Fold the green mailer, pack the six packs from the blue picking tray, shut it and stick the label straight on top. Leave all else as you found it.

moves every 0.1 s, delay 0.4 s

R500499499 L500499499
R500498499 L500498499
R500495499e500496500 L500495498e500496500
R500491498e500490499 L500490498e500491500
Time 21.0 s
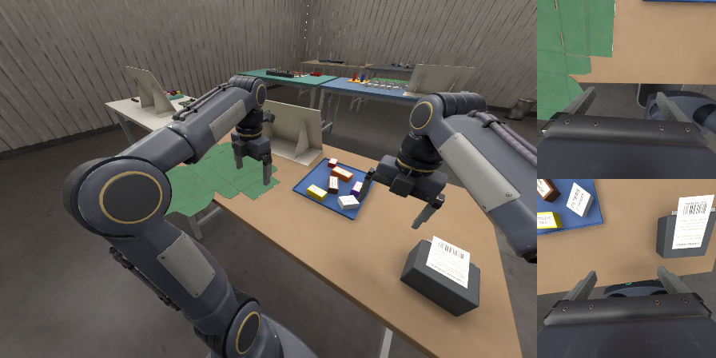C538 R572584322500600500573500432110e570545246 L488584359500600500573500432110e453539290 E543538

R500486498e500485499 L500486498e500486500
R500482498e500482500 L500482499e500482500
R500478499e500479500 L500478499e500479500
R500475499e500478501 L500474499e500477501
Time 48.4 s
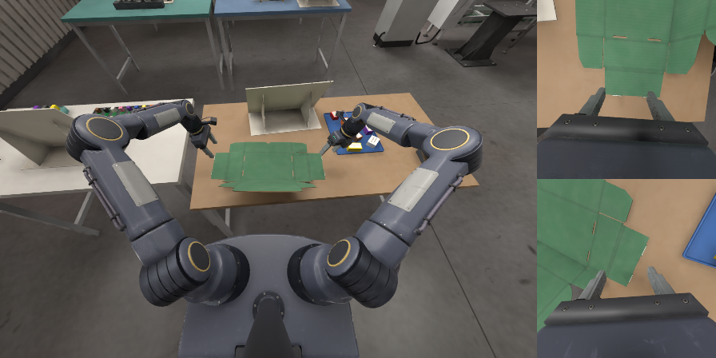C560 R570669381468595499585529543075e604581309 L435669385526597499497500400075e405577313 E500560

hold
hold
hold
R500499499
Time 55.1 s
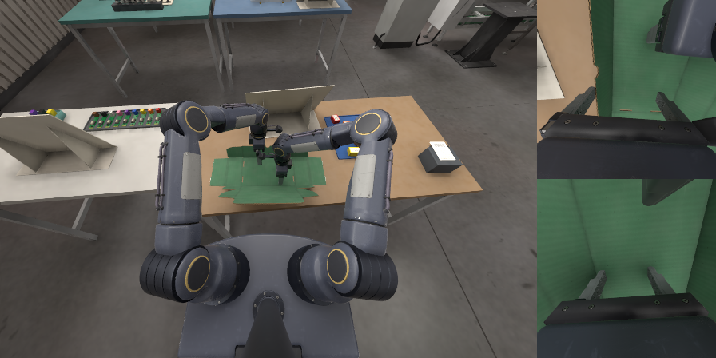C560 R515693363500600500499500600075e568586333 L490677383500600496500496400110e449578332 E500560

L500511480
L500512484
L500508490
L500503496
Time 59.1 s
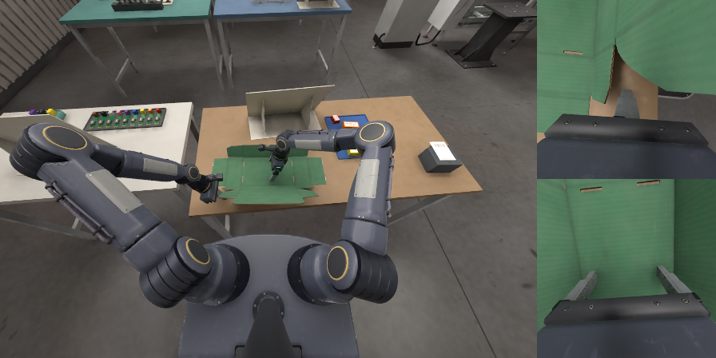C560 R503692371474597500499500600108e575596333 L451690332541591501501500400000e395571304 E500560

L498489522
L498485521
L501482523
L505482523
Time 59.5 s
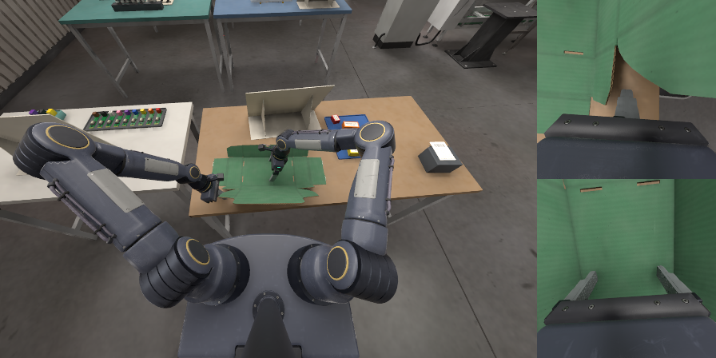C560 R503692371474597500499500600108e575596334 L451690334541591501501500400000e395571304 E500560

L511483522500500501500
L516483522500500503500
L525487522497500504500
L532492521493500504500
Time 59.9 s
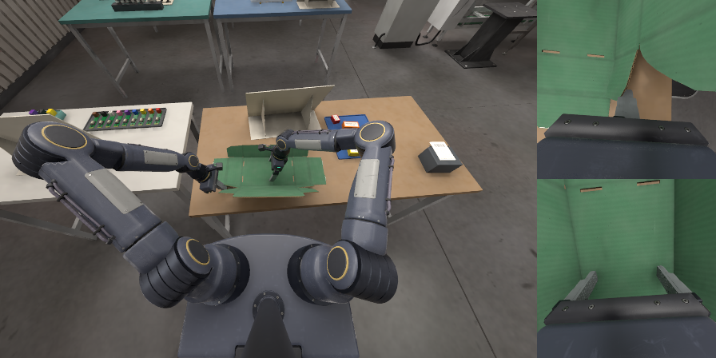C560 R503692371474597500499500600108e575596334 L450685343541591501501500400000e396570304 E500560

L536499516490500505500
L536504510489500505500
L535509503490500503500
L533513496490500502500
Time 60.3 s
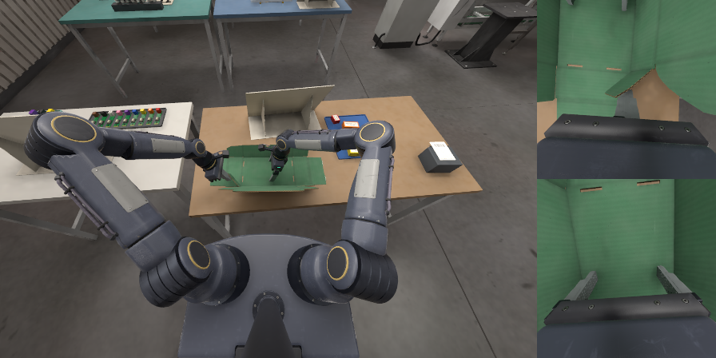C560 R503692371474597500499500600108e575596334 L456679352538593499501498400000e403567309 E500560

L529514489492500501500
L524514484494500500500
L516513482
L510511484
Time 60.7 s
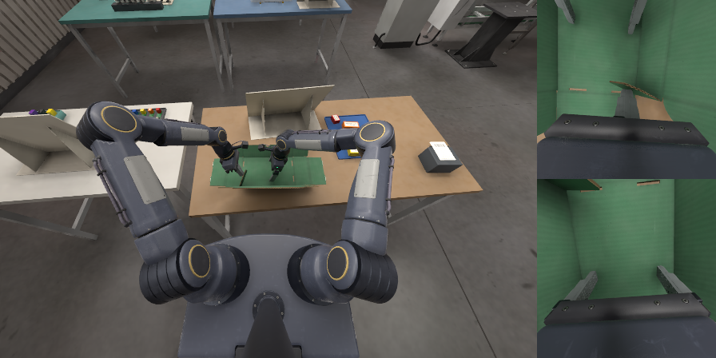C560 R503692371474597500499500600108e575596333 L471680357532594485501483401000e416572321 E500560

L505507489
hold
hold
hold
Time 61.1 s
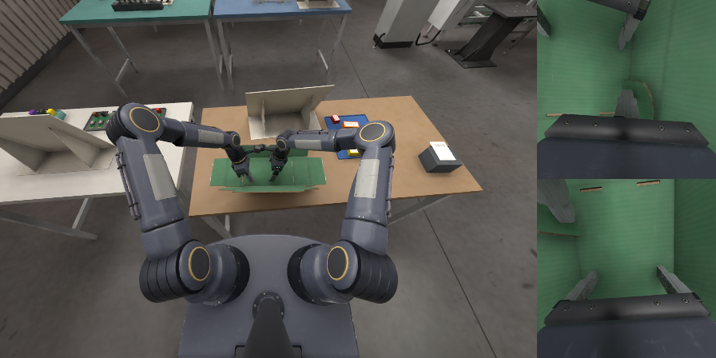C560 R503692371474597500499500600108e575596333 L481686352531592476502474403000e423577326 E500560

hold
hold
L501500500
hold
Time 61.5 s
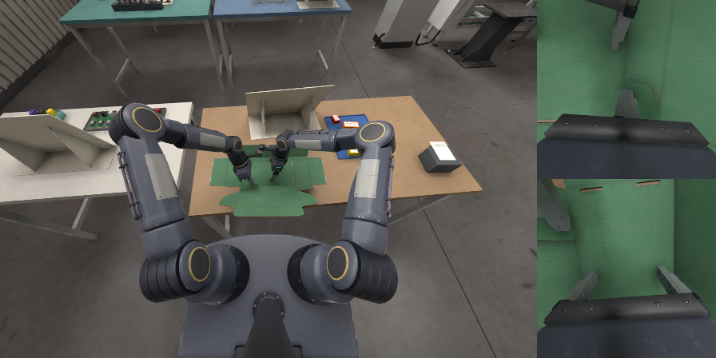C560 R503692371474597500499500600108e575596333 L482687349531592476502475403000e423577327 E500560

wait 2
L495492508
L488485516
L478481519504500500500
L470482515509500500500
L463484506512500498500e469483476
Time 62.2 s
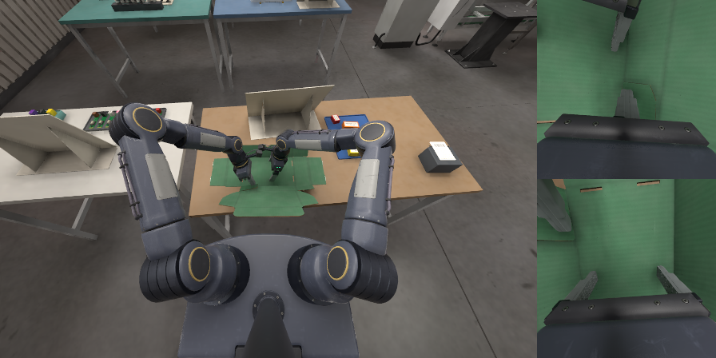C560 R503692371474597500499500600108e575596333 L482688349531592476502475403000e423577327 E500560

L460487497513500496500e462484469
L460494488513500496500
L463498486512499496500
L474495505507500498500
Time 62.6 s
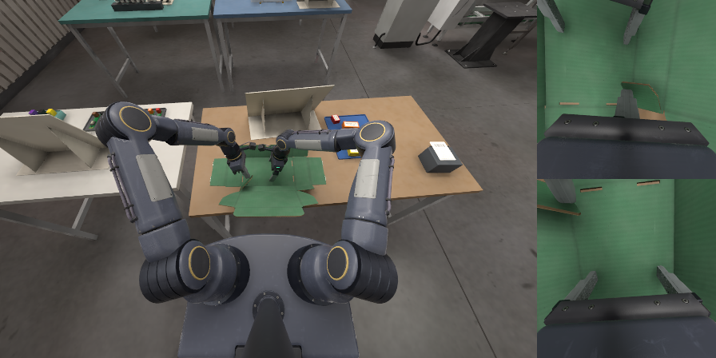C560 R503692371474597500499500600108e575596333 L474681356531593482502480402000e418573323 E500560

L483491528502500501500
L487486548500500503500
L487486554500500504500
L486487558500500504500
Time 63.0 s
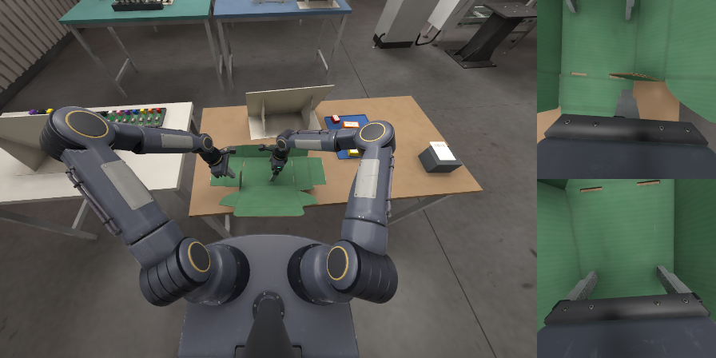C560 R503692371474597500499500600108e575596333 L458678353537593499502498400000e404567310 E500560

L488492557500500504500
L490499558500500504500
L492508558500500505500
L499520552500500504500
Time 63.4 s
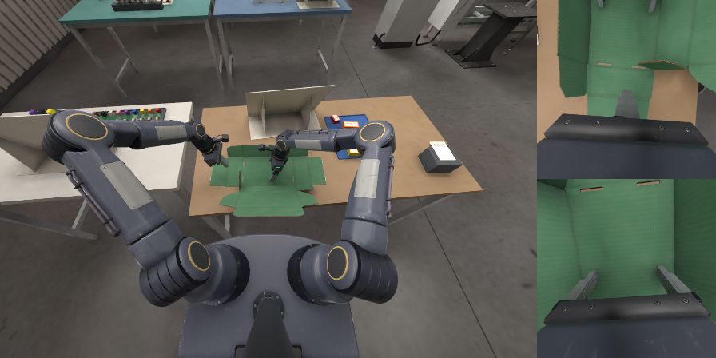C560 R503692371474597500499500600108e575596333 L451673369534594501501500400000e404570312 E500560

L506530542501500503500
L514537523
L517534503
L509517486501499501500
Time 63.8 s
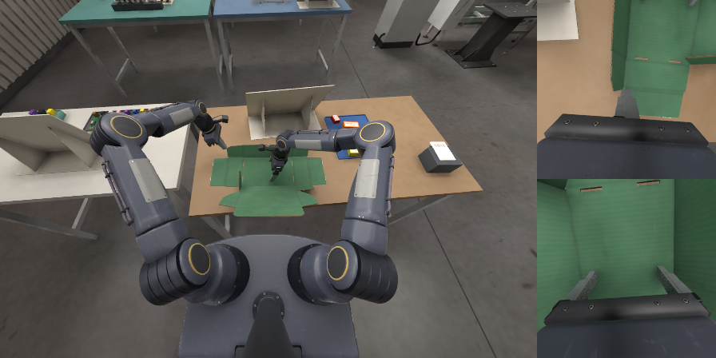C560 R503692371474597500499500600108e575596333 L446673393529596500501499400000e413583324 E500560

L498497475
L494486471
L499485469
L510486470
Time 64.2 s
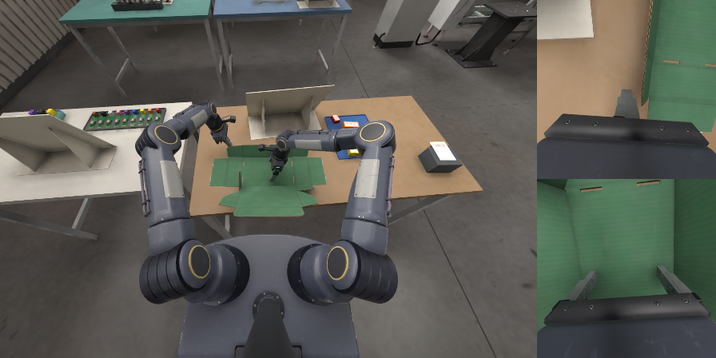C560 R503692370474597500499500600108e575596333 L451686404526596500501500400000e423598333 E500560

L517487471
L526490474
L532495477
L536502483
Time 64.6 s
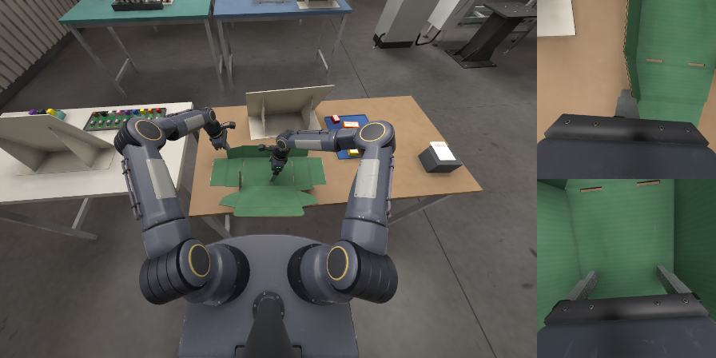C560 R503692371474597500499500600108e575596333 L450683394526597501502501400000e416587328 E500560

L537506488
L535509497
L533510504
L529511512
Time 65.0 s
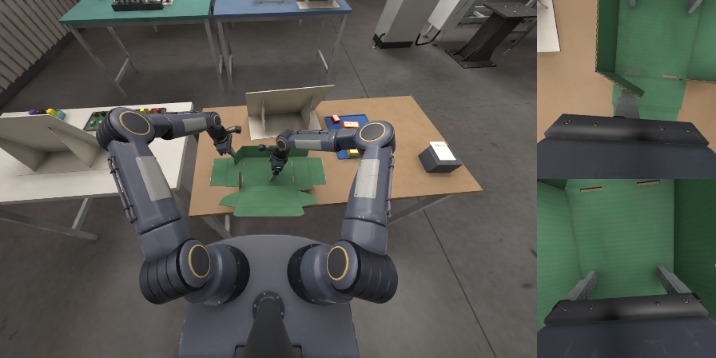C560 R503692371474597500499500600108e575596333 L460679383526597501502501400000e417578324 E500560

L523510517
L517509520
L511508518
L506505511
